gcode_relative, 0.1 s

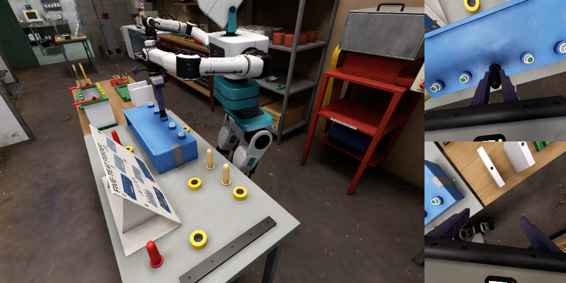R 400 -439 275, 0 0 -100, -50 -87 0, 128. L 454 -11 184, 0 0 -100, 7 -100 0, 24. Base. Camera 529 1015 643, -26 -78 -57, -94 34 -4

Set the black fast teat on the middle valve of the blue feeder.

T2 G91 G1 X0.1 Y0.0 Z-2.0 A0.0 B0.0 C0.0 S20.8
